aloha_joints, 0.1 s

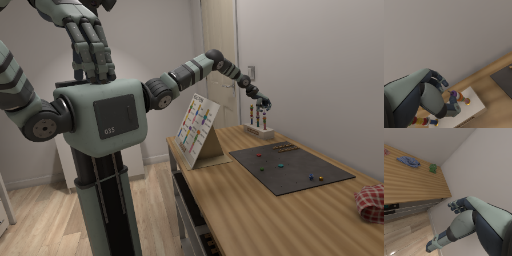R joints 158 27 53 78 75 -31 -44, 516 -220 467, 0 0 -100, 100 0 0, 81, tips 13 -10 103, 18 89 104, 3 90 105, -11 90 102. L joints 146 59 -89 62 -45 -9 25, 200 804 146, 18 -8 -98, -32 -95 2, 16, tips 14 -20 90, 14 -59 91, 5 -37 62, -9 -34 55. Torso joints 730. Base. Camera 886 -377 482, -70 65 -28, 70 71 -9
[2.551, 1.029, -1.548, 1.085, -0.792, -0.151, 0.437, 0.19, 0.014, -0.020, 0.090, 0.014, -0.059, 0.091, 0.005, -0.037, 0.062, -0.009, -0.034, 0.055, 2.761, 0.467, 0.926, 1.353, 1.310, -0.550, -0.768, 1.00, 0.013, -0.010, 0.103, 0.018, 0.089, 0.104, 0.003, 0.090, 0.105, -0.011, 0.090, 0.102, 0.730, 0.000, 0.000, 0.000]

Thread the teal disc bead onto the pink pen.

[2.532, 0.903, -1.552, 1.210, -0.784, -0.145, 0.463, 0.19, 0.014, -0.019, 0.090, 0.014, -0.059, 0.091, 0.005, -0.037, 0.062, -0.009, -0.034, 0.055, 2.759, 0.467, 0.925, 1.351, 1.308, -0.550, -0.771, 1.00, 0.013, -0.010, 0.103, 0.018, 0.089, 0.104, 0.003, 0.090, 0.105, -0.011, 0.090, 0.102, 0.730, 0.000, 0.000, 0.000]
